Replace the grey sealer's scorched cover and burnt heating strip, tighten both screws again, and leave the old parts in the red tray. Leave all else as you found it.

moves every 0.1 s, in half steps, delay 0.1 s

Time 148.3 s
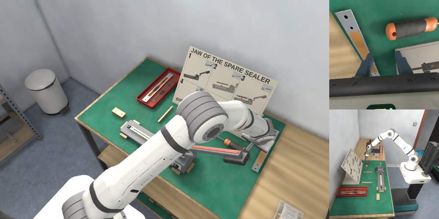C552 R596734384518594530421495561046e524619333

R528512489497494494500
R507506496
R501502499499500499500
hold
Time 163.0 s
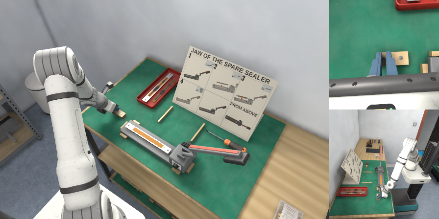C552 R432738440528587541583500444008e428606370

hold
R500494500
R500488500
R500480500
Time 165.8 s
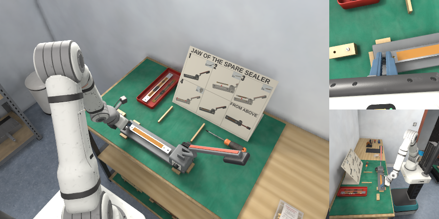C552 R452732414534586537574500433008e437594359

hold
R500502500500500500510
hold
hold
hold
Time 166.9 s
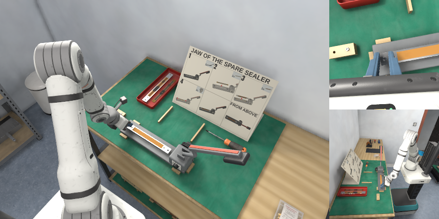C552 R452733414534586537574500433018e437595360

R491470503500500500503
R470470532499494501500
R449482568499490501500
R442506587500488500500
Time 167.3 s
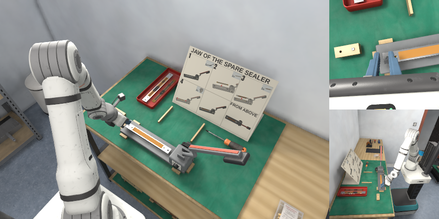C552 R447728419532587538576500435021e435593358

R446524583500490500500
R465526553500494500500
R485520522501496501500
R496508504501498501500
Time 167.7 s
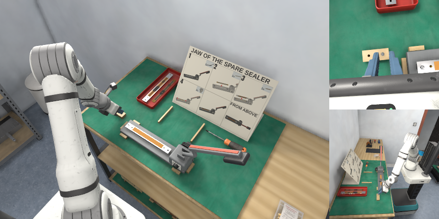C552 R438732433530587539580499440021e431600365

R500502500
hold
hold
R508514506
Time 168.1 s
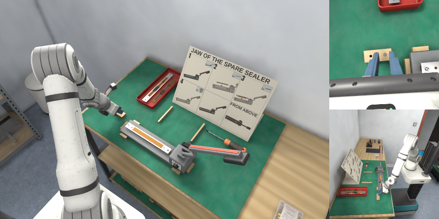C552 R438733433530587539580500440021e431600365

R513528513
R510526510
R504514504
R500504500
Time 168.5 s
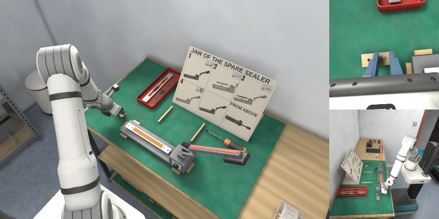C552 R440738435530587539580500440021e432604368

hold
hold
R500500500500500500487
hold
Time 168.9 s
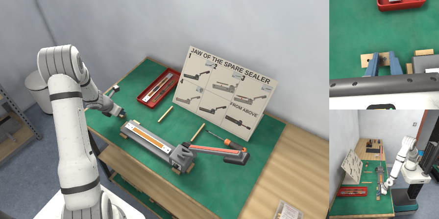C552 R440738435530587540580500440021e432604369

hold
hold
hold
hold
R500498500500500500497
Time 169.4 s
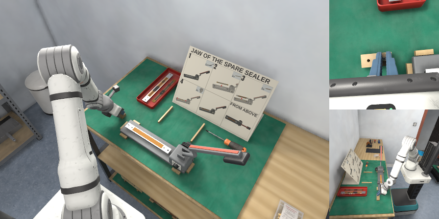C552 R440738435530587540580500440008e432604369

hold
hold
hold
R500494500
R500488500
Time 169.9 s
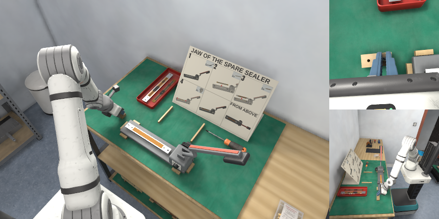C552 R440737435530587539580500440008e432604368

R501480499
R506472494500502500500
R530460468500514500500
R559452440500526500500
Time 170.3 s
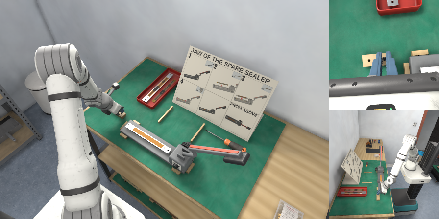C552 R442731432531587538577500437008e433599364

R579458421500532500500
R586470414500536500500
R586480411499536499500
R586488408499536499500
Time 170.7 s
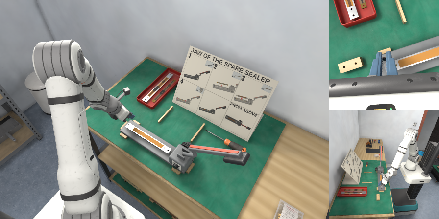C552 R460724414540587529559500419008e441590354

R588494407500536500500
R589500408500536500500
R589508408499534499500
R585514409499534499500
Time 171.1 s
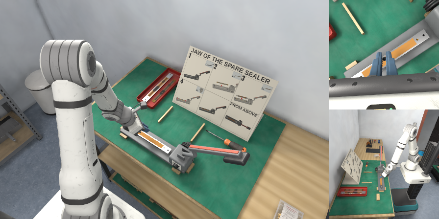C552 R480724394546587518536501407008e451586349

R579520415499532499500
R569522428499528499500
R543518453500518500500
R519512479500508500500
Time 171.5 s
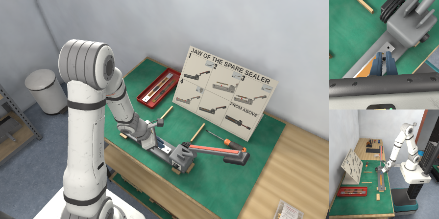C552 R494728380548587509517500402008e460587349

hold
hold
R500500500
hold
R503502500
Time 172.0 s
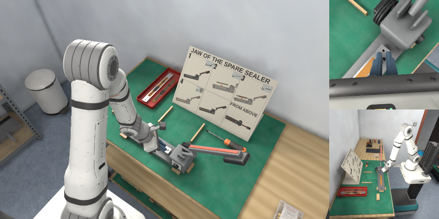C552 R494729379549587508516500401008e460588350

R520508506
R534512509
R525512506
R508508503
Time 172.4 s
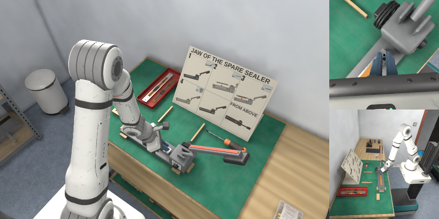C552 R499731380549587508516500401008e464590352

R500506500
R500506500
R500506500
R500504500
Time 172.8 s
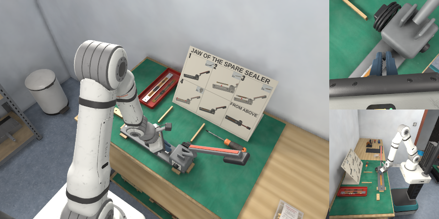C552 R499732380549587508516500401008e464591353

R500502500
hold
hold
R501502501500500500510
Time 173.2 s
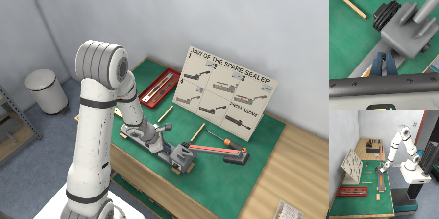C552 R499733380549587508516500401008e464591353

hold
hold
hold
hold
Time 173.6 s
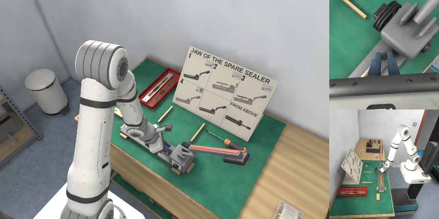C552 R500733380549587508516500401018e465591354

R499498499
hold
hold
R497484500
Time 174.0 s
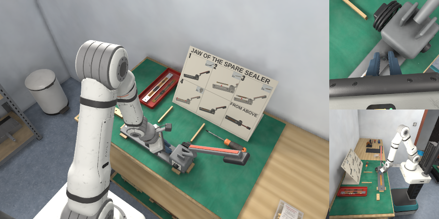C552 R499733380549587508516500401018e465591354

R497468503500504500538
R512454524500516500500
R535448550499528501500
R560456559499538504500
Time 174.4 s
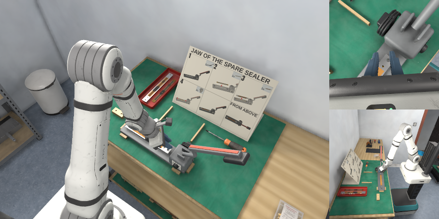C552 R502724386549587502505500400031e463587348

R581468555501542504500
R596480541501540504500
R604488527500538503500
R609494514500536503500
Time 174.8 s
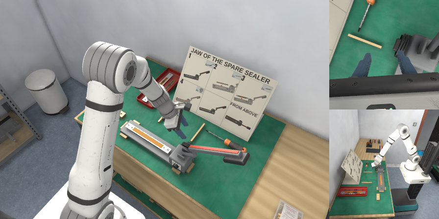C552 R522719395544589488475500403056e473591351

R612500506501532501500
R613506496501530501500
R612510489500528500500
R609514483500524500500
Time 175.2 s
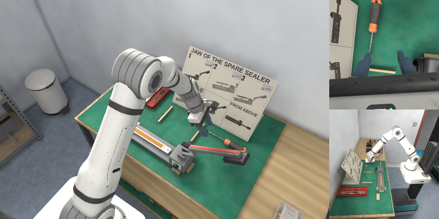C552 R546720395538590479453499412056e487600353

R606518478503522500500
R601524475503518500500
R590526475500516500500
R557522484
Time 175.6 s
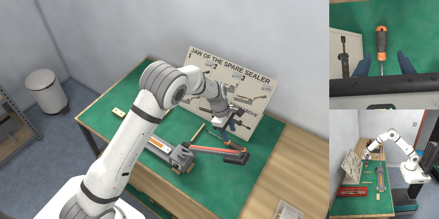C552 R568725390534591474441499419056e501610353

R526514492501504499500
R506504494
hold
R500500500
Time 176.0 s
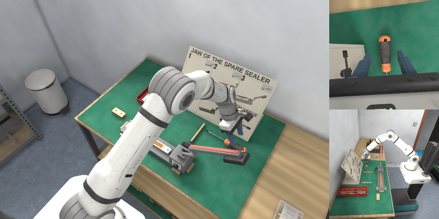C552 R572727389534591474439500421056e504612353

hold
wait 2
R507528490500502500500
R516556482
R522566479500502500500
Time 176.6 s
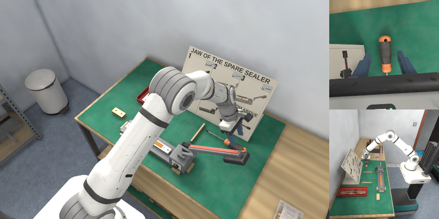C552 R573731387534590474439500421056e506615354

R519554485
R513538487
R509524492
hold
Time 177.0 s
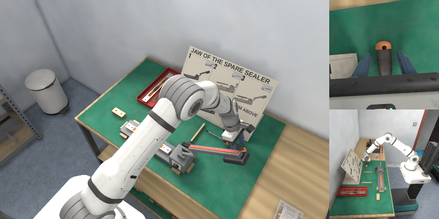C552 R577742384534590474438500421056e510621355

hold
R500498500
R500500500500500500460
R500500500500500500460
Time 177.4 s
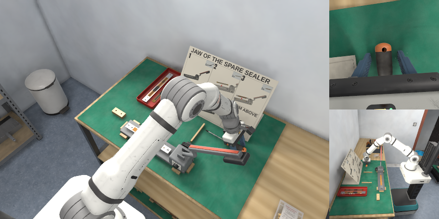C552 R577742384534590474438500421056e511621355

R500500500500500500460
R500498500500500500460
R500498500500500500460
R500500500500500500465
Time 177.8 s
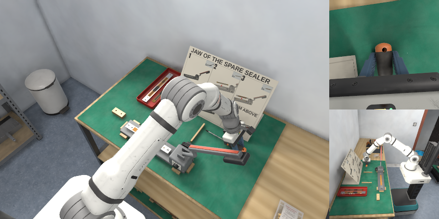C552 R577742384534590474438500421033e511621355

hold
hold
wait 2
R499476499
R494450506499498499500
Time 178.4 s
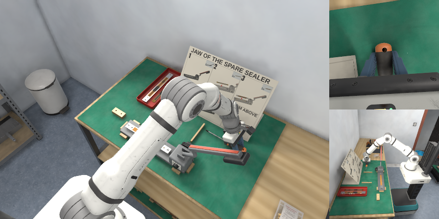C552 R577741384534590474438500421032e510620354

R470438532494484491500
R445440561489468486500
R425448578488462481500
R419454581489462480500
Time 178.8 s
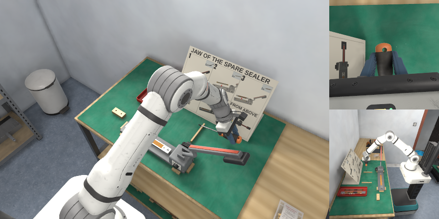C552 R566728395547585476455500411032e498612358

R415460579492460480500
R412462582493460479500
R408464581495460477500
R407468579496462479500
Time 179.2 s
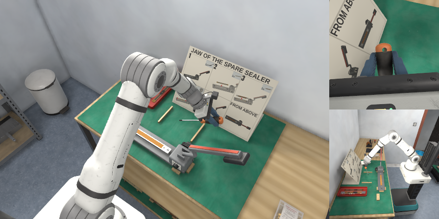C552 R545719415568573491487500401032e481606364

R404470576499462479500
R401470576500460477500
R398472573502460479500
R397474572503460477500
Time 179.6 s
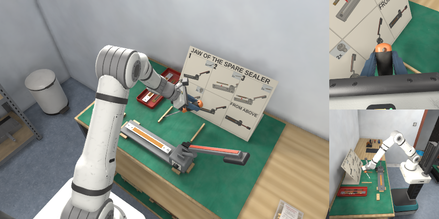C552 R526713429578562509512500401032e466604367

R394476569506460477500
R390476568507460479500
R387478565509460480500
R386480563509460480500
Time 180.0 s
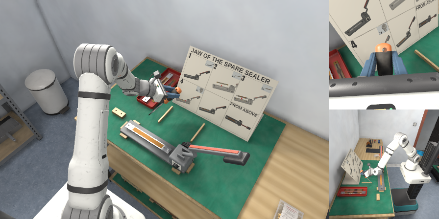C552 R502708444580547536541500409032e452604369

R383484560512462480500
R380486557513462482500
R379490553513460482500
R387492548513462485500
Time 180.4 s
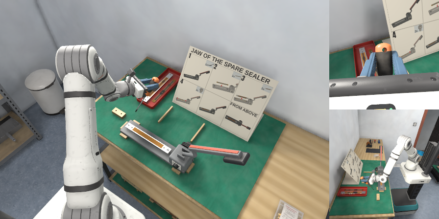C552 R476705456572532562566500424032e439607372

R430494529509476492500
R476498510
hold
hold
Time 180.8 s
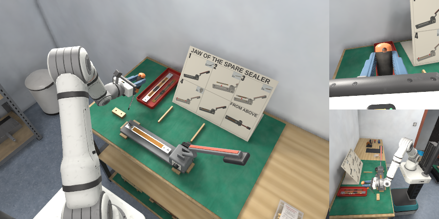C552 R466705460566527571573500432032e435608372

hold
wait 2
R503498500
hold
hold
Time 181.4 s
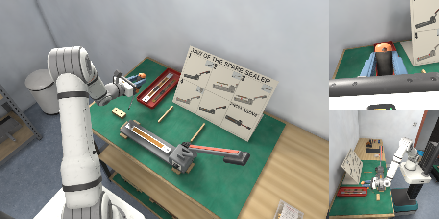C552 R467705460566527570573500432032e435608372

hold
R455506513506486494507
R415510524511476492500
R425514506506482494500
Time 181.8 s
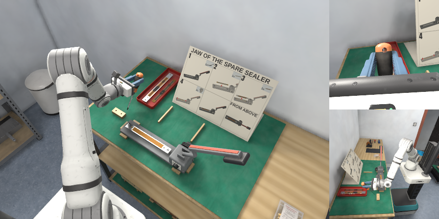C552 R458706463560521577579500438033e431611374

R461514482496492501500
R481502471479498515507
R483494471463500528500
R481490469451502536507
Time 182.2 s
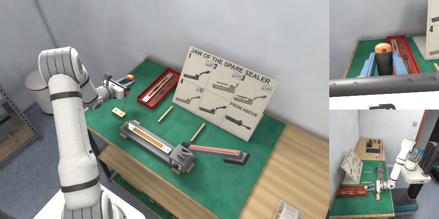C552 R451707458555538575581500441033e430604368

R479490464447502537500
R478492469451500536500
R479494473460500530507
R483494477464500526500
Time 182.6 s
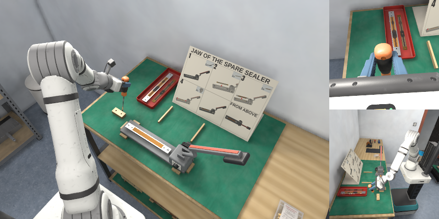C552 R447705452541573555581500441032e435593358

R483496477466500525500
R483498474464500526500
R482498473461500526500
R481500471460500528500
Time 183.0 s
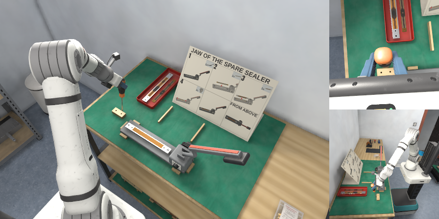C552 R443704446523593530581499441032e438591356

R479504470459500529500
R476506467457500530500
R479508473463500528500
R485510481473500521500
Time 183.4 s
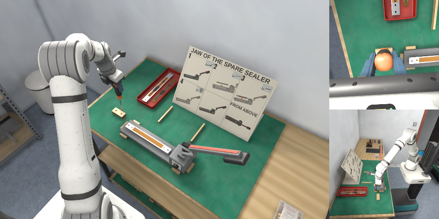C552 R439704441506600507581499441032e442594359

R492510489484500512500
hold
hold
R500490500499502501490
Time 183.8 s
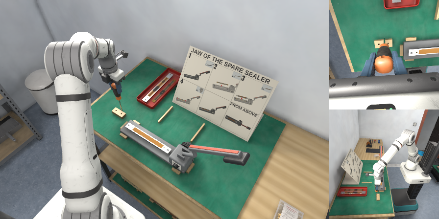C552 R438704440501600500581499442032e443595361

R506470497499500501500
R516450476500494500500
R525442448501490499500
R532450427503486497500
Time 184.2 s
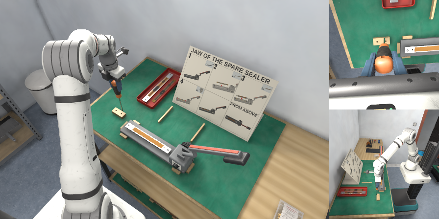C552 R441695435500600500583500445031e444589354

R535462416503484497500
R535470413501484499500
R534474414501486499500
R525486437500490500500
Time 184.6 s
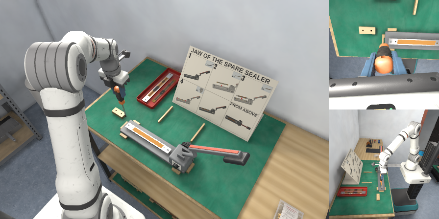C552 R448688416501600503589500455031e447579336

R515496463499494499500
R506502486499496499500
hold
hold
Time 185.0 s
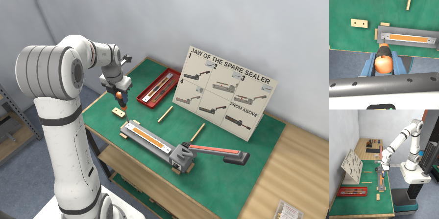C552 R450688411502600503591500458031e448577332

hold
hold
hold
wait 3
R497518506499490501500
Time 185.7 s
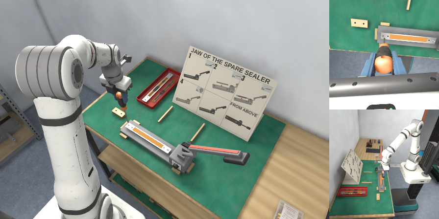C552 R450688412502600503591500458031e448577332

R496536510499482501500
R497538508499488501500
R500528503500504500500
R500514500501548501500
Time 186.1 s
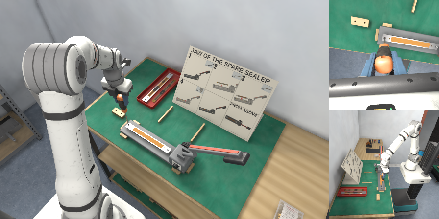C552 R450694413501600502591500459031e448579337

R500514500501592501500
R500514500501614501500
R500514500501618501500
R500514500501618501500
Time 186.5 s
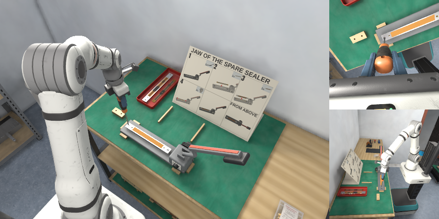C552 R450694413502600501541500409031e448579338

R499514501501618501500
R499514501501618501500
R500514500501618501500
R500514500501618501500
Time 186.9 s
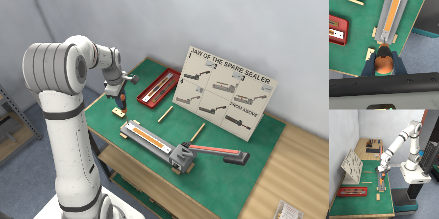C552 R450694413503600499457500410031e447580339

R499514499503618500500
R500514500503618500500
R500514500501618501500
R501514501501618501500
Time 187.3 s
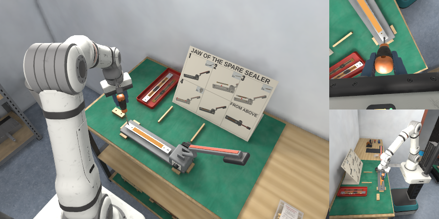C552 R450694413502600498403501476031e448580339

R500514500503618500500
R500514500503620500500
R500514500503620500500
R500514500503618500500
